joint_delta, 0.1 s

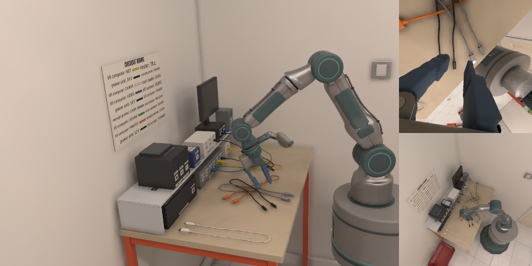R joints -25 22 109 -5 72 -98, 404 155 919, -32 -24 -92, -75 -53 40, 34. Torso joints 79. Base. Camera -43 1478 1594, 46 -83 -31, -88 -46 -8

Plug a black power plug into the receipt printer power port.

R445517530477468466500 B500500500
